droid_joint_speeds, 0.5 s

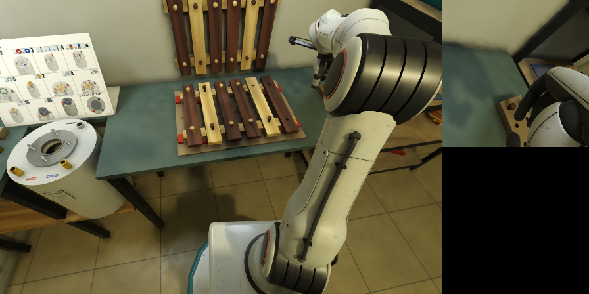R joints 18 22 88 -49 48 35, 694 -286 84, -7 -12 -99, 69 -72 4, 11, tips 24 44 154, 25 90 157, 9 62 105, -14 57 94, -30 55 84. Torso joints 367. Camera 14 153 604, 58 -2 -82, -3 -100 0

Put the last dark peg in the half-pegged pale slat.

[0.14, 0.43, -0.44, 0.11, -0.08, -0.16, 0.92, 0.000, 0.000, 0.000, 0.000, 0.000, 0.000, 0.000, 0.000, 0.000, 0.000, 0.000, 0.000, 0.000, 0.000, 0.000, 0.000]
